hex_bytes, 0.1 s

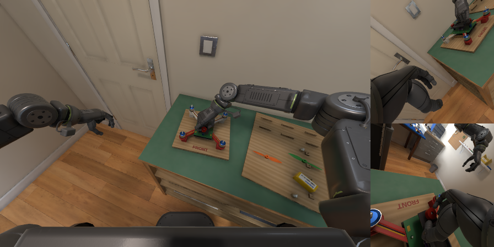R 90 467 355, 1 100 0, -95 1 -32, 19, tips 13 18 91, 14 61 91, 5 37 62, -9 34 55, -18 33 50. L -315 389 299, 0 100 0, -50 0 -87, 32, tips 13 -17 104, 20 -62 105, 5 -62 105, -8 -34 55, -18 -32 50. Base. Head 0 50. Camera 562, 0 77 64, 100 0 0

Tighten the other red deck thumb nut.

7FC7FC7FB8137F3612C458008008008008008008008008008008008008008008007FB80180280080080098F800800800800800800800800800800800800800800800800800800800800
